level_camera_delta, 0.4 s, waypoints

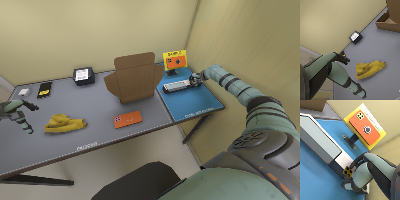R 326 530 592, 0 100 0, -32 0 95, 13, tips 14 21 91, 14 56 92, 5 37 56. L -398 358 193, 0 100 0, 43 0 -90, 81, tips 13 10 103, 18 -89 104, 3 -90 105. Base. Camera 574, 3 77 63, 100 -4 0

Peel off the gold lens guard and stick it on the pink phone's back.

R499479498499499500487t500503499i500495499m500500498 L500500500501500500500t500500500m500500500 B500500500
